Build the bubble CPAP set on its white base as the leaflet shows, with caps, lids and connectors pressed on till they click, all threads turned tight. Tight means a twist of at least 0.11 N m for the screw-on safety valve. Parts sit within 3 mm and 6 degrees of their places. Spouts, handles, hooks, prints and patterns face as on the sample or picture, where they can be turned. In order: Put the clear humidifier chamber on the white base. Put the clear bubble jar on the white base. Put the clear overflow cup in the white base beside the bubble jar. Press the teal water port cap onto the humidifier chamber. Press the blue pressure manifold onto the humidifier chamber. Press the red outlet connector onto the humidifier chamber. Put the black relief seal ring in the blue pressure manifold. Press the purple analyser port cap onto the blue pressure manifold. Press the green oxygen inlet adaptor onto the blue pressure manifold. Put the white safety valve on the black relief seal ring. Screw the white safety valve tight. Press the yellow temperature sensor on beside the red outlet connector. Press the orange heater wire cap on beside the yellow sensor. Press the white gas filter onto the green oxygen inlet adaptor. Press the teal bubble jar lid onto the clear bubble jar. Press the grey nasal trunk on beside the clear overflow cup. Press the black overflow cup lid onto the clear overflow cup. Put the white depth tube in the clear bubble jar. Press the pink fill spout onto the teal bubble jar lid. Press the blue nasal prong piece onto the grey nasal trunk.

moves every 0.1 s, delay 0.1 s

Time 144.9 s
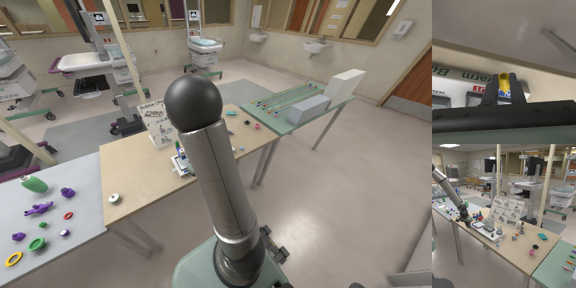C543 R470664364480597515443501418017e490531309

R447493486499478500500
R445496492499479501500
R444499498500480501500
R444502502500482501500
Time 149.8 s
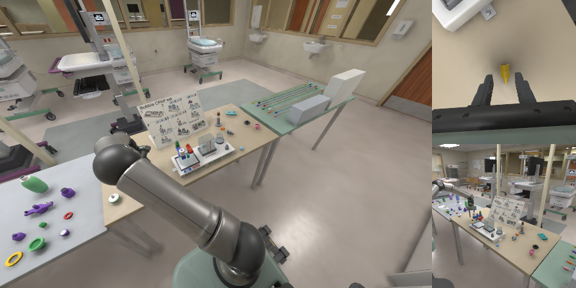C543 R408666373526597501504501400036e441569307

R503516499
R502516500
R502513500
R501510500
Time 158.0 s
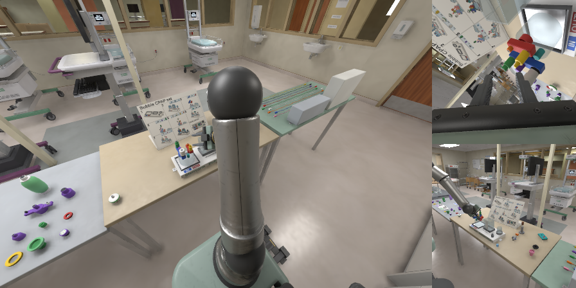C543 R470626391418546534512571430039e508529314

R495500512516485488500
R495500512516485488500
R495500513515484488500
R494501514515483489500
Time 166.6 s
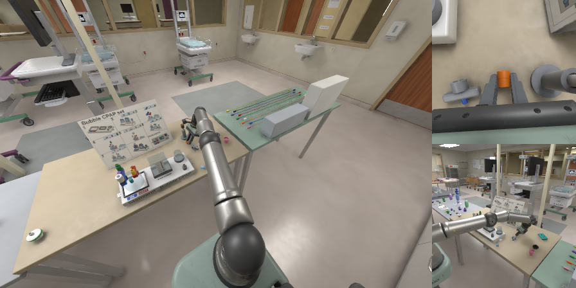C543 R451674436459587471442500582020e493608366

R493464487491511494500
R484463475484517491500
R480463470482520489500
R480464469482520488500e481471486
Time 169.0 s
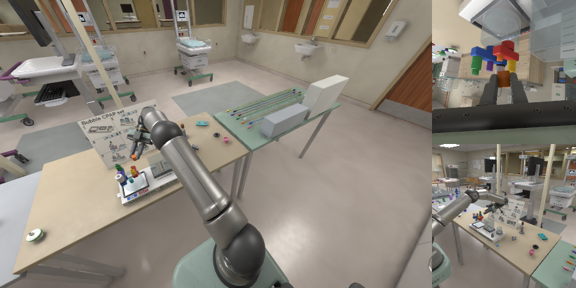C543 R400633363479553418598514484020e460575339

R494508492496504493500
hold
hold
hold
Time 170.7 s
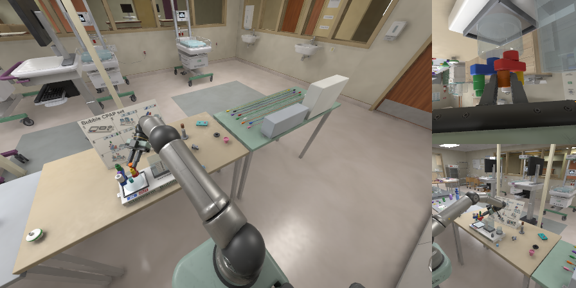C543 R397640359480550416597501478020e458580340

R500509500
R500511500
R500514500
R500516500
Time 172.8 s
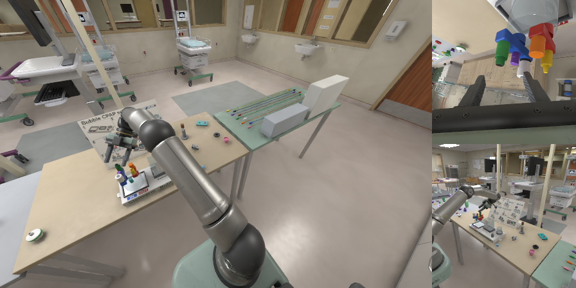C543 R383629351475564427596528493063e457568331

R460502467521489517500
R461503467522488516500e490483466
R460507468522488515500e489487466
R461509468522488514500e489491469
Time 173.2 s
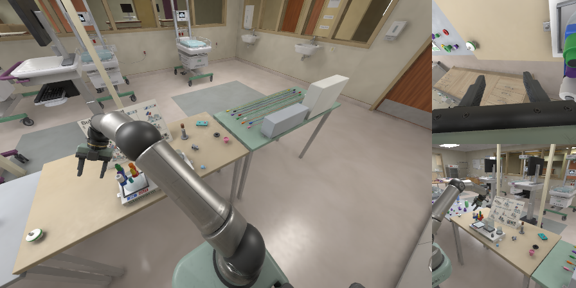C543 R365630336468578446584550522063e453559317

R462513469522487513500e488495471
R462516469522486512500e486500471
R463519469521487510500
R463521470521487509500
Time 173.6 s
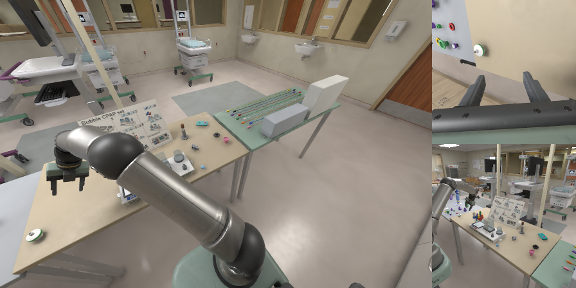C543 R348636322462586466566551556063e448558303

R464522471522487509500
R465524471522487508500
R465525471521487506500
R465528472521487505500
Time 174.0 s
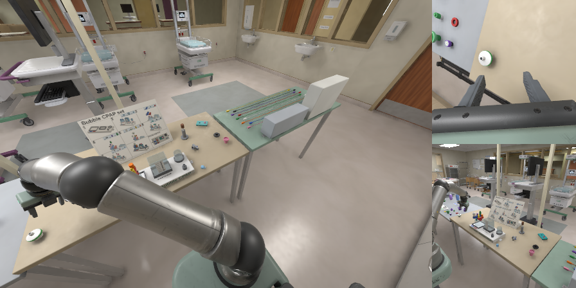C543 R332646308456589487545535582063e440563291

R467528474521488504500
R469527475520488503500
R473524478517490503500
R480520484513493502500
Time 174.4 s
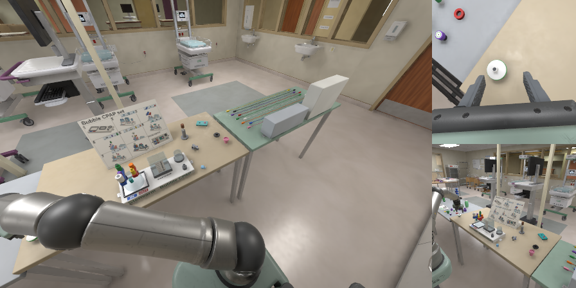C543 R318658297452587505527509596063e431576277

R488511490508496501500
hold
R500501500
hold
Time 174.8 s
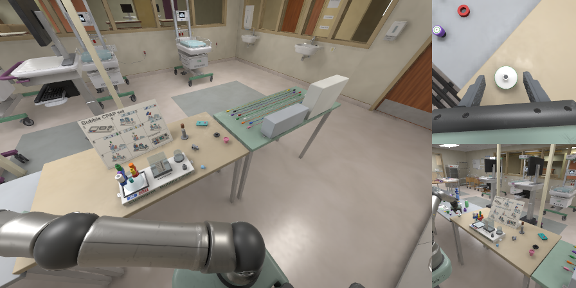C543 R313662293450586511521500598063e427584271

hold
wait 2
R501500501
hold
hold
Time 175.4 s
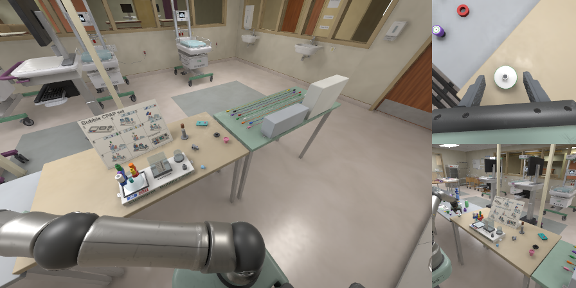C543 R313663293450586511522500598063e427584272

hold
R499504501500500499500
R498510502
R497514502499500499500
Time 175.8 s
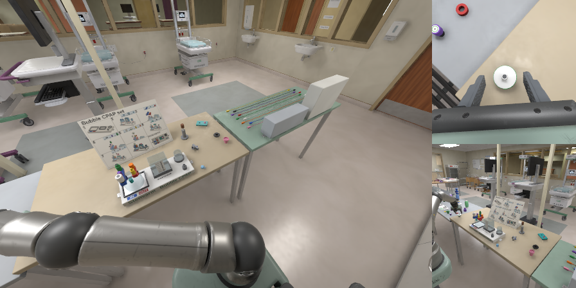C543 R313664294451586511522500598063e427585272

R496514501
R496513501
R497510500
R498506500
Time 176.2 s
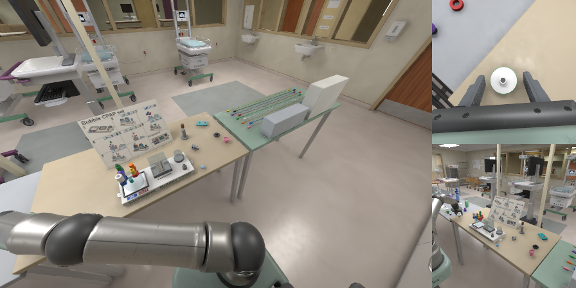C543 R312670294451587511522500598063e425591273

R499504500
hold
hold
R500500500500500500460
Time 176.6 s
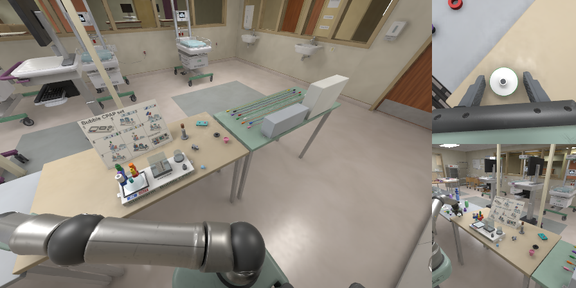C543 R311671294451587511522500598063e425593274

R500500500500500500460
R500500500500501500460
R500500500500501500490
R500500500500500500490
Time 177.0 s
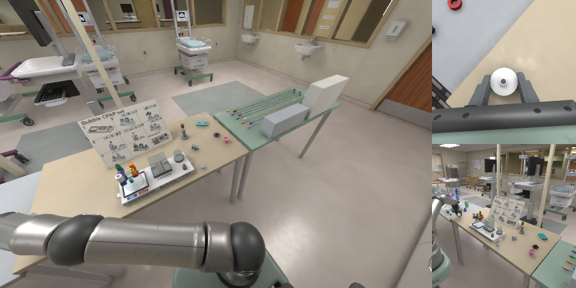C543 R311671294451587511522500597042e425593273

R500500500500499500490
hold
hold
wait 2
R504488500500501500500
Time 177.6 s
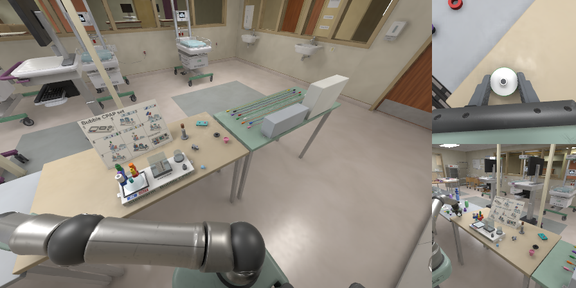C543 R311671294451587510522500598042e425593274

R509474502500503499500
R517464509499507498500
R523461518497512496500
R526459522496515496500
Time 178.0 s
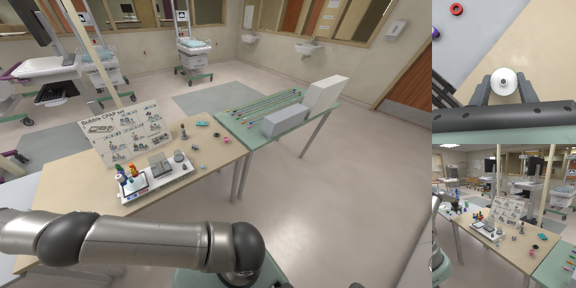C543 R314664295452587512525501597042e428583272

R526459523497517496500e513472494
R527460524498517495500
R527460524498517495500
R529462527498519496500
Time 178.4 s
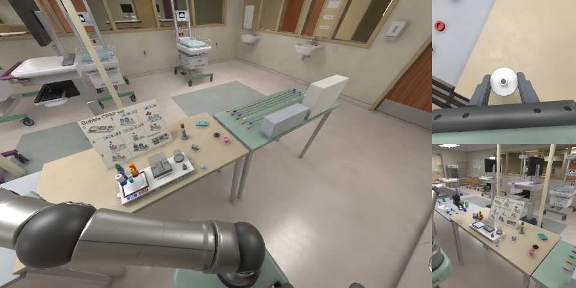C543 R327643306462591519550503587042e434570271

R532466528499521496500
R534470530499522497500
R536475532500523497500
R537480534501525497500
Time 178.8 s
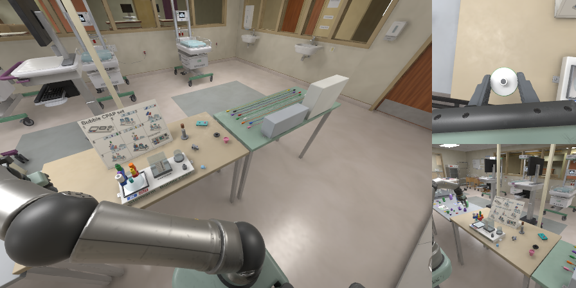C543 R341628319474593526575502567042e440560271

R537486534502525498500
R538492534503525498500e504495495
R538496534504525499500e502498494
R537499533505524500500e501499495
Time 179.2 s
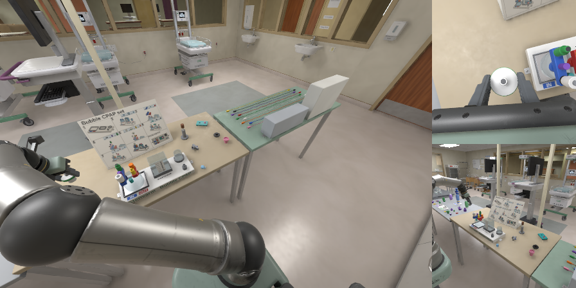C543 R356621332487593535592499538042e443556270

R538501534505524500500e500500497
R537504533506524501500
R534508531507522501500
R527512524506517501500
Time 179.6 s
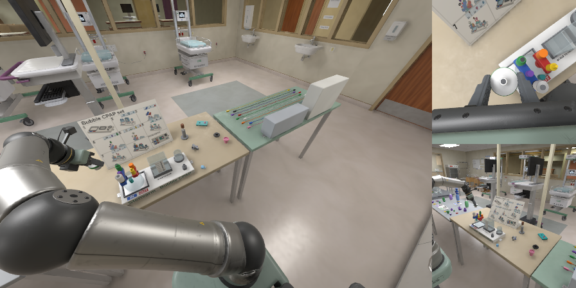C543 R375622349503590544600498496042e444556268

R519514517504512501500
R510509509502506500500
hold
hold
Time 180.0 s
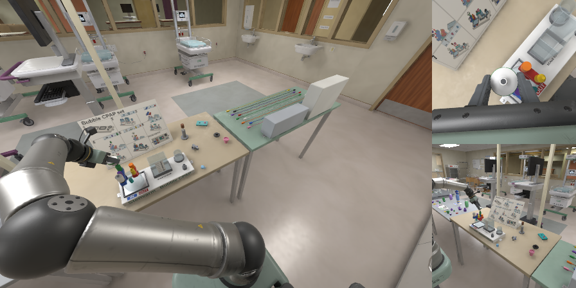C543 R384626357511587548597500477042e442558267

hold
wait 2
R499500499
hold
hold
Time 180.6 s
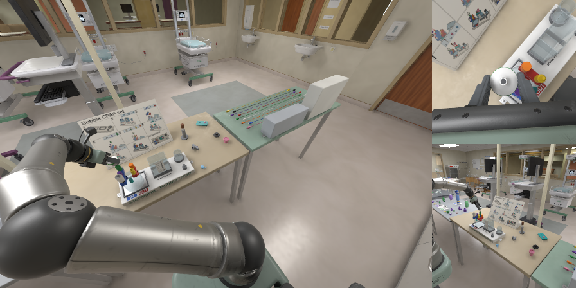C543 R384626357511587549597500477042e442558267

hold
R500501500
R500502500501499500500
R500503500501498500500
R500504500
R500505500
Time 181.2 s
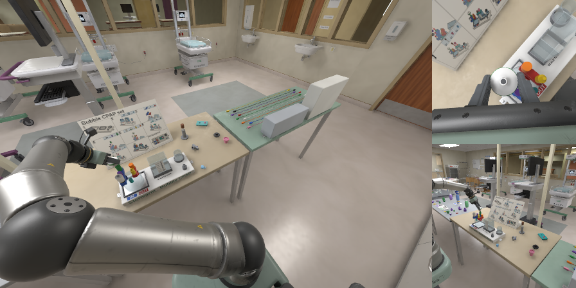C543 R384627357511586549598500479042e442558267

R500505500
R500505500
R500506500
R500509500
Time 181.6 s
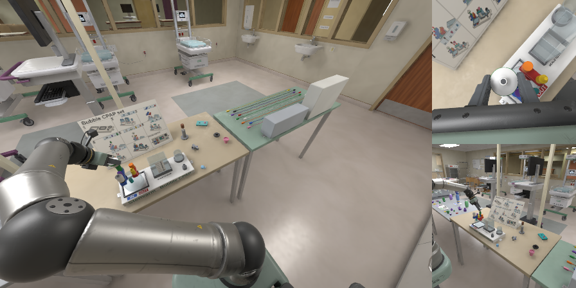C543 R384629357510586550598500479042e441559267

R500511500
R500514500
R500516500
R500519500
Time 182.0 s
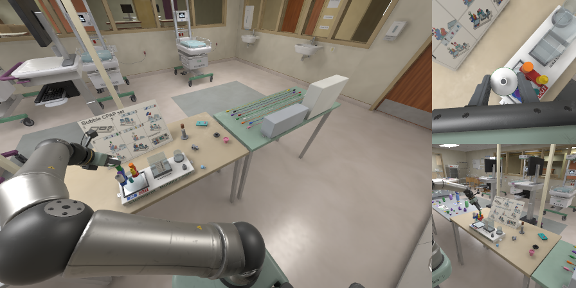C543 R383629357510585551598501479042e441559266

R500520500
R502518502
R500501501500500500500
R500501502499500499500
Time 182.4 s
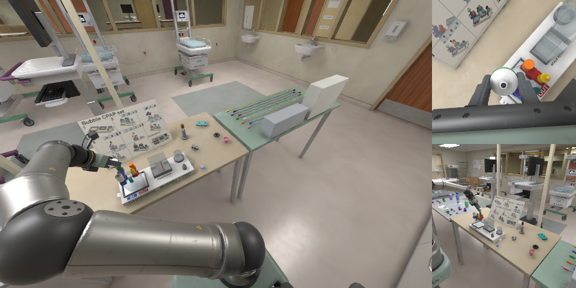C543 R383631357510586550598501479042e440559267

hold
hold
hold
hold
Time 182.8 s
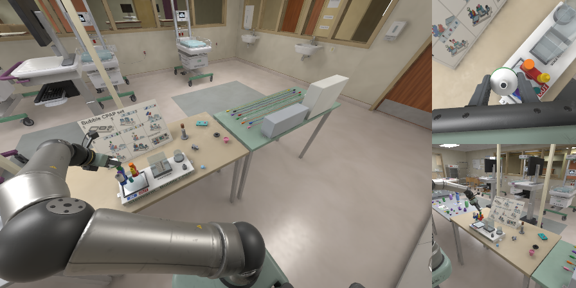C543 R383631357510586550598500479042e441559267

R501495501
R501490501
R501491501
hold
R500500500
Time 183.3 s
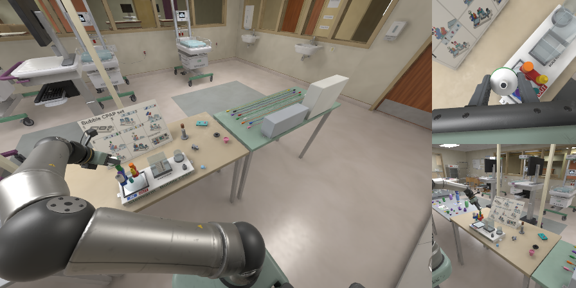C543 R384628357510586550598500479042e442558267

hold
R500500500499500501500
R500500500494500502500
R501499500490500502500
R500499500488500503500
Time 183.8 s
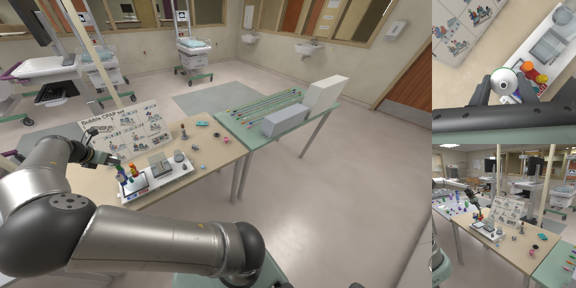C543 R384628357509587548598501480042e443557269

R500499499488500503500
R501499500488500503500
R500499500489500503500
R500499500493500502500
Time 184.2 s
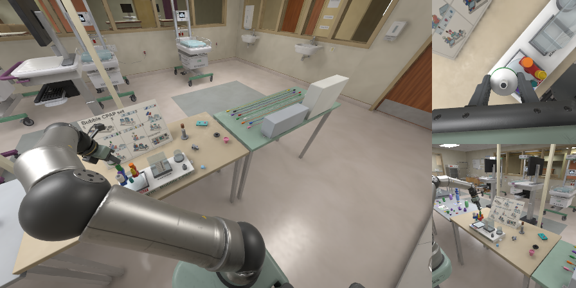C543 R384627357505595530598501479042e445554278

hold
hold
hold
R500501501
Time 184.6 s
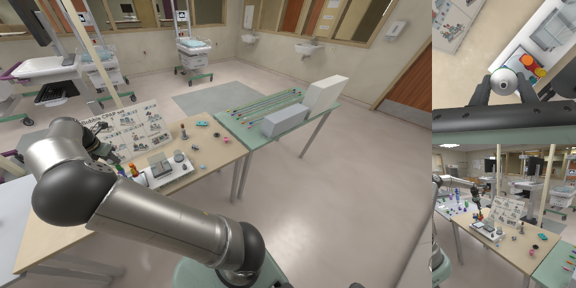C543 R384627357503597524598502479042e446553281

R500502502
R501503503500501499500
R501504502
R500505501
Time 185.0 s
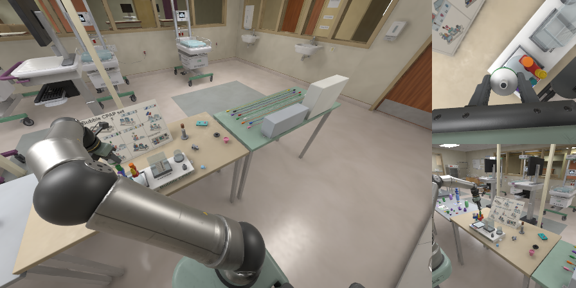C543 R384628357504597524598501479042e445554281

R500505500
R500506500
R500506500
R500506500
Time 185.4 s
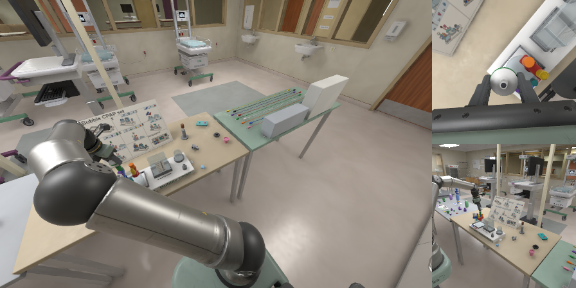C543 R384630357504597524598501478042e444555281

R501506501
R501505501
R500505501
R500508501
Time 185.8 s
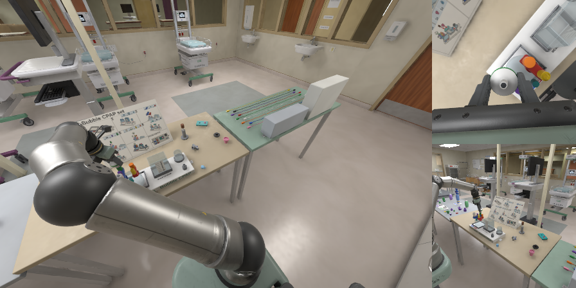C543 R384632357504597524598501478042e444555281

R500510500
R501512500
R501514501
R500516501
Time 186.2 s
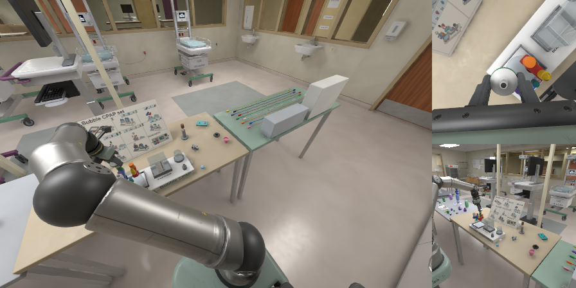C543 R384633358504597524598502478042e444555281

R500519501
R500521501
R499501501
hold
hold
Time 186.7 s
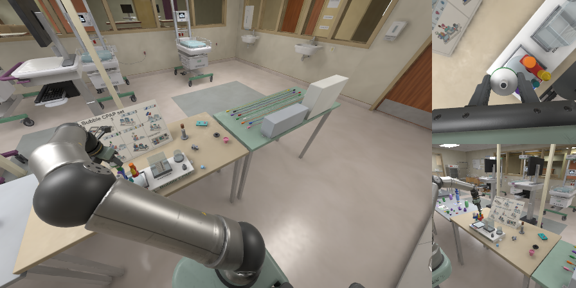C543 R384632357505597524598501478042e444555281

hold
hold
hold
R500500500
hold
